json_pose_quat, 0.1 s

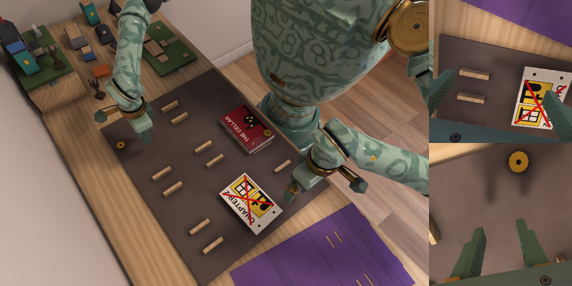R 562 -150 71, 0 0 -100, -14 -99 0, 38. L 363 280 136, 0 -1 -100, 99 -11 0, 110. Base. Camera 717 342 823, -34 -38 -86, -74 67 0
{"right": {"position": [0.562, -0.150, 0.071], "rotation": [0.002, -0.998, 0.069, -0.002], "gripper": 0.038}, "left": {"position": [0.363, 0.280, 0.136], "rotation": [0.004, 0.744, 0.668, -0.001], "gripper": 0.110}, "base": [0.000, 0.000, 0.000]}

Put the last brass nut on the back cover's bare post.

{"right": {"position": [0.584, -0.169, 0.071], "rotation": [-0.001, -0.996, -0.084, -0.004]}}
